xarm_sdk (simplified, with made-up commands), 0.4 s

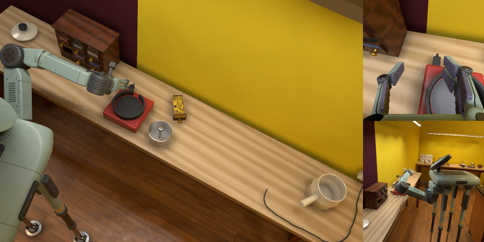R 619 -264 123, 66 -7 -75, -10 -99 1, 78. Base. Camera -261 -571 1377, 51 -1 -86, 19 -97 12
arm.set_servo_cartesian([618.7, -264.3, 122.9, 179.6, -41.7, -5.7])
arm.set_gripper_position(553)
base.move(0.0, 0.0, 0.0)

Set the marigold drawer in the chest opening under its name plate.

arm.set_servo_cartesian([617.9, -384.1, 115.6, 179.4, -41.7, 0.6])
base.move(0.0, -0.1, 0.0)
